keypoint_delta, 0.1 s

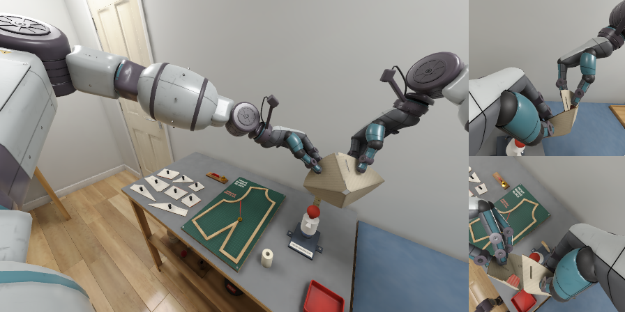R 346 246 391, -42 72 -55, 3 61 79, 0, tips 21 48 152, 28 64 154, 6 64 154. L 236 250 401, 59 54 -60, -65 -13 -75, 0, tips 20 -47 153, 28 -63 154, 5 -66 153. Base. Camera 649, 0 48 88, 100 0 0

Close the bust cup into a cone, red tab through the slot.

R528507478467491519468495528t503520492i500485494m500493496 L500500499496499496502500503t503480493i500514494m501506497 B500500500
